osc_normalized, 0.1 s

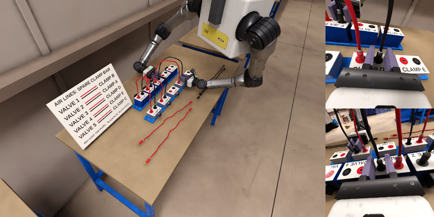R 287 -279 92, -50 86 -9, 87 50 0, 26. L 111 -214 66, 41 -91 -9, -91 -42 0, 26. Base. Camera 772 719 885, -33 -62 -71, -89 46 1

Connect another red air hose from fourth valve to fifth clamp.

[0.019, -0.031, 0.007, 0.000, 0.000, 0.000, 0.44, -0.015, 0.032, 0.010, 0.000, 0.000, 0.000, 0.44, 0.000, 0.000, 0.000]
